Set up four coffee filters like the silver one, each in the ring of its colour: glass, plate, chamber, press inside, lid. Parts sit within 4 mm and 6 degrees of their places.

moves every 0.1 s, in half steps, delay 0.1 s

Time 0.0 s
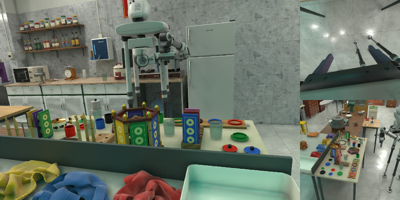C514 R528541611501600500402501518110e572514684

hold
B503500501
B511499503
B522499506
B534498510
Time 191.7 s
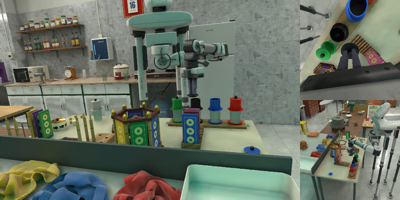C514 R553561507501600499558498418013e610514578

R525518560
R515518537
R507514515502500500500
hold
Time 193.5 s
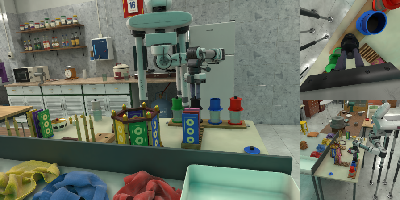C514 R557569517501600500558499418025e610519590

hold
R500482498
R496466496500500500507
R475470490498498502500
R452484482498496504500
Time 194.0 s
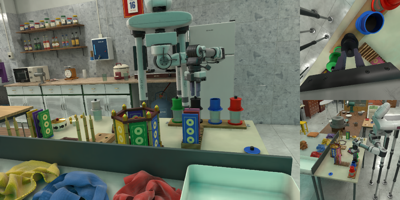C514 R557566516501600499558499418025e610517589

R425494470497494506500
R404496462493492509500
R392496459493492509500
R390496461493490511500
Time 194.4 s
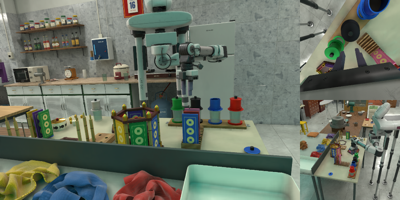C514 R540563509496600495562499421032e609514569

R390498463491490511500e473498398
R391498465491492511500e465502397
R389498467491492509500e455494393
R387498470491490509500e449492396
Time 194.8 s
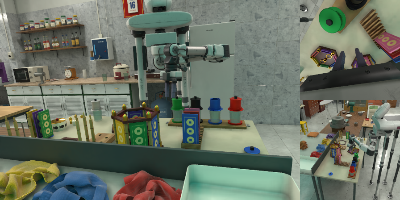C514 R519563503490599490566499425032e604514552

R387498472491490509500
R387498476491492511500
R388498478491492509500
R388498480491492509500
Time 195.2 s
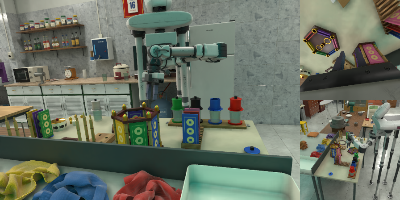C514 R495562497485597483571499430032e591511531

R386498482491492509500
R386498484491490509500
R386498486491490509500
R387498490491492509500
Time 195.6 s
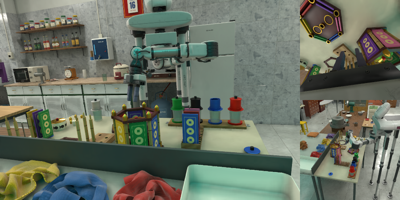C514 R470562493480595476576499435032e573509513

R387498492491492509500
R387496494489492507500
R387496498489490507500
R386498500491490507500
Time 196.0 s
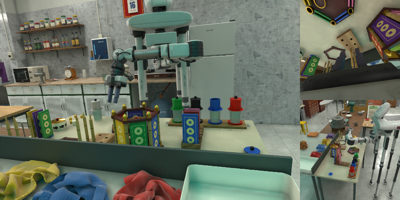C514 R446561491477592468580499440032e550506502

R386498504491492509500e388504478
R388498506489492507500e384504486
R388496508489492507500
R386496510489492507500
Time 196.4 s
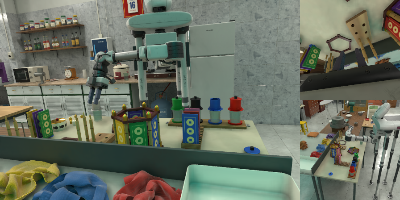C514 R419560493474587459584499446032e519506496

R389498512491492507500
R389498514491492507500
R389500518489490507500
R389500520489490507500
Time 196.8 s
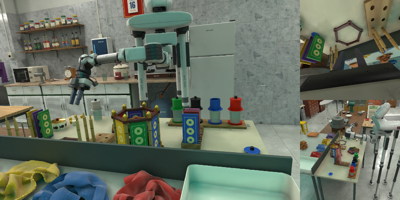C514 R395560496473583451588500452032e494507500

R391500521488492505500
R392502523488492505500
R394504525488492505500
R402508524490492505500
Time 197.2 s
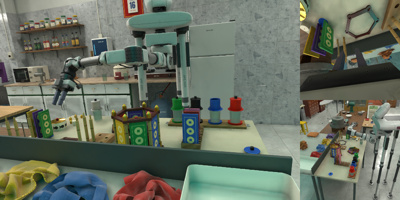C514 R371560501473578443591500458032e471509511

R425512520492494505500
R451514514494496503500
R476510504
hold
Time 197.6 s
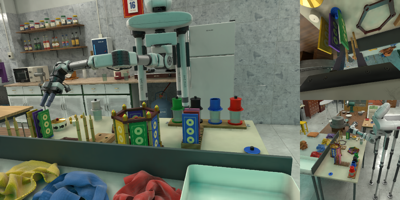C514 R357562505474574438592500462032e460511518

hold
R500500500
R500504500
R500516500
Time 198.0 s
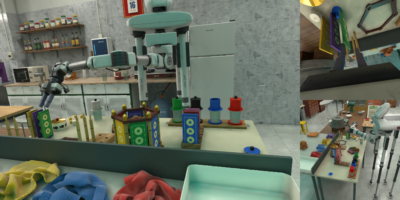C514 R356562505474574438592500462032e459512519

R500532498500500502500
R500544500
R500550500
R500554500
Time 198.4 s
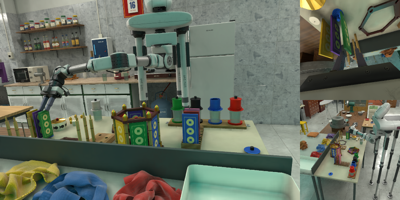C514 R356568505473574438592501462032e459515519

R500554500
R500552500
R500552500
R500552500
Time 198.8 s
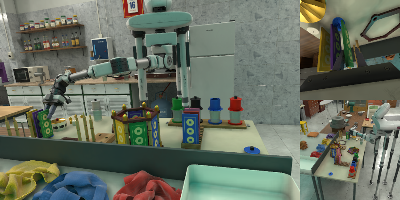C514 R356579505473574438592501462032e459521519

R500552500
R500548502
R500540502
R500524500
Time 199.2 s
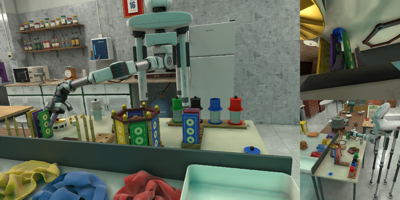C514 R356591505473574438592501462032e458528520

hold
R500500500
hold
R500502500
R500510500500500498500
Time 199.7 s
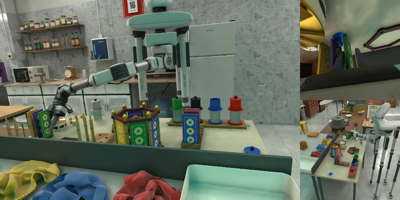C514 R356593505473574438592501462032e457528521

R500518502
R500520502
R500518500
R500512504
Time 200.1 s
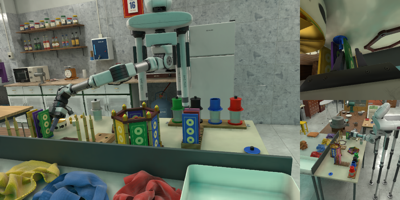C514 R356596505474574438592500462032e457530521

R503504508
R505500512
R505500512
R505500516
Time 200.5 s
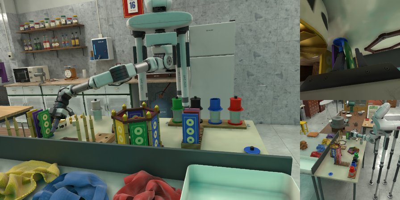C514 R357598506474574438592500462032e457530521

R508500517
R508500517
R508500517
R507500515
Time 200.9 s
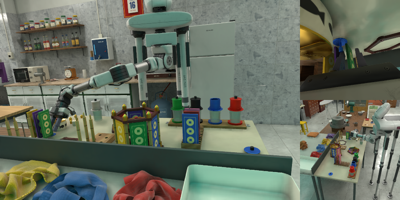C514 R358598510474574438592500462032e457530521

R507500513
R505502512
R503500510
R500496504
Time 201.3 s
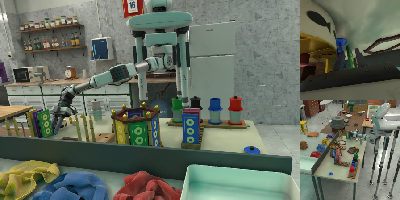C514 R360598513474574438592500462032e457530521

R500490500
R500482502
R503480506
R503486506
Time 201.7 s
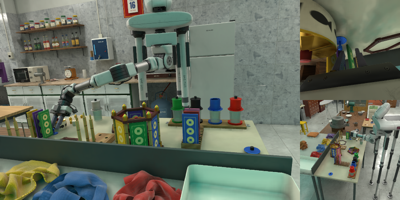C514 R360596514474574438592500462032e458529520

hold
hold
hold
hold
R500480500500500500488
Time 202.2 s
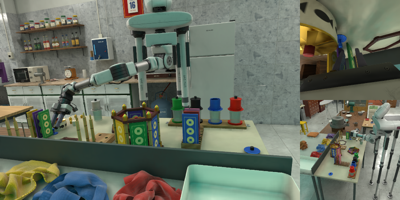C514 R360594514474574438592500462032e458528520

R500462500
R500450500
R500448500
R498448500504498500500e500468498
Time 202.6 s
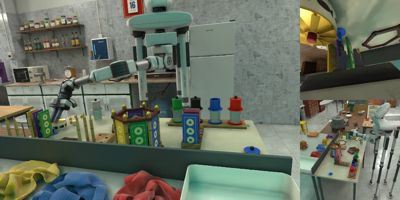C514 R360586514474574438592500461020e458525519

R496450502508494497500
R494450504514490495500
R493452507521488492500
R491452509527486492500
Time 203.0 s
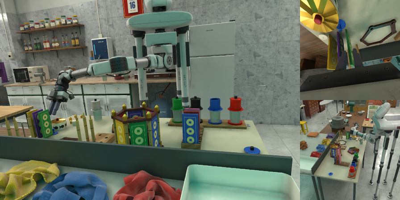C514 R359574515480581445595501467020e457518521

R489454511529484491500
R489458513529482491500
R489466513529484491500
R491486509524488494500
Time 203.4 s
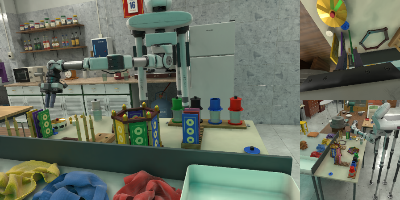C514 R357566518490591460598501478020e453516525

R495506506518490496500
R496530504
R498546502
R500554500
